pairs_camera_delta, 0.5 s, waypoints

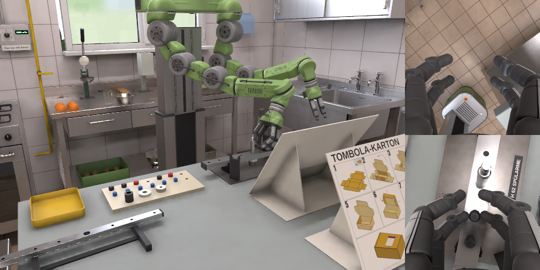R 246 45 1372, -37 93 -3, -64 -23 74, 17, tips 18 -17 147, 18 16 147, -18 19 146, -18 -13 146. L 578 -101 1640, 35 91 23, -18 30 -94, 57, tips 18 37 146, 18 -36 147, -18 -36 147, -18 37 147. Base. Camera 554, -1 -95 -31

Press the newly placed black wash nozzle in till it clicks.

R: position x=-2 y=-19 z=-6 rotation rx=-0.3 ry=+0.0 rz=+0.1 grip=+13 thumb thumb_x=+0 thumb_y=-7 thumb_z=+0 index index_x=+0 index_y=+7 index_z=+0 middle middle_x=+0 middle_y=+5 middle_z=+0 ring ring_x=+0 ring_y=-8 ring_z=+1 | L: position x=-1 y=-1 z=+1 rotation rx=+0.0 ry=+0.0 rz=-0.1 grip=+1 thumb thumb_x=+0 thumb_y=+0 thumb_z=+0 index index_x=+0 index_y=+0 index_z=+0 middle middle_x=+0 middle_y=+0 middle_z=+0 ring ring_x=+0 ring_y=+0 ring_z=+0 | base forward=+0 left=+0 turn_left=+0.0
